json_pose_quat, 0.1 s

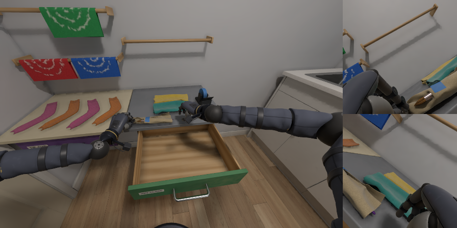R 624 -58 848, 34 28 -90, 81 40 43, 14, tips 15 26 125, 15 66 126, 6 43 74, -10 40 66, -21 39 60. L 594 211 838, 74 -19 -64, -63 10 -77, 0, tips 14 -42 125, 21 -49 125, 4 -53 126, -12 -48 121, -28 -49 109. Base. Head 0 39. Camera 136 0 1256, 78 0 -63, 0 -100 0
{"right": {"position": [0.624, -0.058, 0.848], "rotation": [0.075, 0.505, 0.833, 0.212], "gripper": 0.014, "thumb": [0.015, 0.026, 0.125], "index": [0.015, 0.066, 0.126], "middle": [0.006, 0.043, 0.074], "ring": [-0.010, 0.040, 0.066], "little": [-0.021, 0.039, 0.060]}, "left": {"position": [0.594, 0.211, 0.838], "rotation": [0.250, -0.575, 0.699, -0.344], "gripper": 0.000, "thumb": [0.014, -0.042, 0.125], "index": [0.021, -0.049, 0.125], "middle": [0.004, -0.053, 0.126], "ring": [-0.012, -0.048, 0.121], "little": [-0.028, -0.049, 0.109]}, "base": [0.000, 0.000, 0.000], "head": [-0.001, 0.681]}

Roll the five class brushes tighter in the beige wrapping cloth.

{"right": {"position": [0.626, -0.051, 0.843], "rotation": [0.078, 0.539, 0.818, 0.186], "gripper": 0.007, "thumb": [0.015, 0.030, 0.125], "index": [0.015, 0.062, 0.126], "middle": [0.006, 0.044, 0.075], "little": [-0.022, 0.039, 0.059]}, "left": {"thumb": [0.016, -0.052, 0.122], "index": [0.020, -0.045, 0.123], "middle": [0.004, -0.049, 0.124], "ring": [-0.012, -0.048, 0.122]}}
